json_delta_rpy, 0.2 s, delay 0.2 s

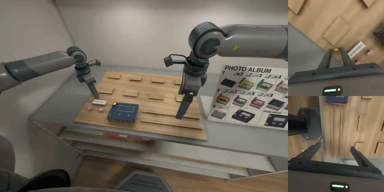R 447 -100 167, 1 0 -100, 99 -14 1, 128. L 566 404 30, 0 0 -100, -64 -77 0, 39. Base. Head 9 47. Camera 134 13 530, 67 10 -73, 15 -99 0

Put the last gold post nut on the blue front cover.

{"left": {"position": {"x": 0.1, "y": 0.1, "z": -0.5}}}
